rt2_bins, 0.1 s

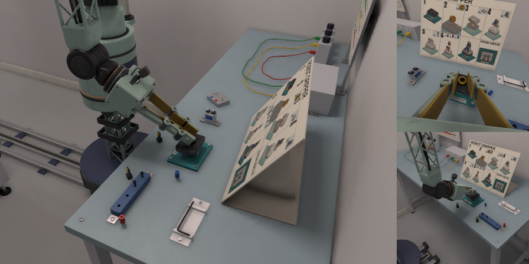R 625 -409 85, 80 16 -58, 19 -98 0, 29. Camera 928 -1038 629, -31 73 -61, 91 41 2

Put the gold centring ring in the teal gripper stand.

0 128 128 127 128 128 128 227
